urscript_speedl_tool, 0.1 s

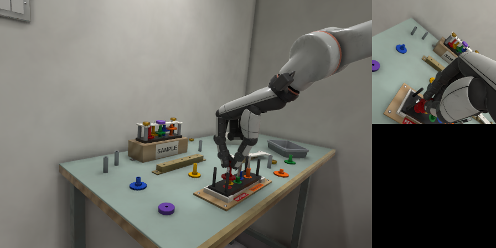R 124 171 531, -3 100 8, -73 -8 68, 0, tips 22 55 177, 34 75 178, 9 77 178, -14 58 86, -31 57 78. Base. Camera 1065, 1 17 99, 100 -7 0

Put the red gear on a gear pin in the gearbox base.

speedl(in_tool([0.000, 0.001, 0.022, 0.00, 0.00, 0.00]), a=5)
rq_move(255)
set_thumb([0.000, 0.000, 0.000])
set_index([0.000, 0.000, 0.000])
set_middle([0.000, 0.000, 0.000])
set_ring([0.000, 0.000, 0.000])
set_little([0.000, 0.000, 0.000])
set_base([0.000, 0.000, 0.00])
